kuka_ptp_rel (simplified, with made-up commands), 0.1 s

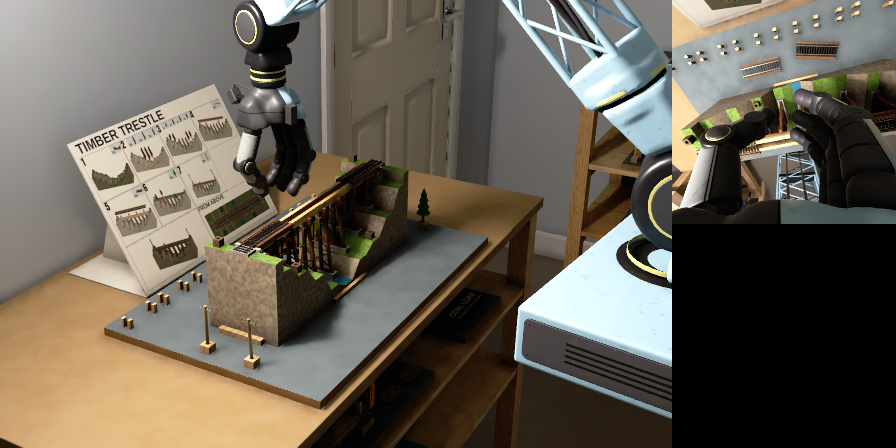R joints -15 36 -19 95 14 51 90, 762 17 203, 0 0 -100, -16 -99 0, 20, tips 0 -23 176, 30 20 178, 0 21 178, -30 21 178. Torso joints 582. Base. Camera -278 1166 834, 56 -72 -42, -79 -61 -1

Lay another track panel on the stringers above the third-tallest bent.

PTP_REL {A1 1.32, A2 0.63, A3 1.04, A4 -0.92, A5 -0.63, A6 0.21, A7 -3.87}
GRIP(20.6)
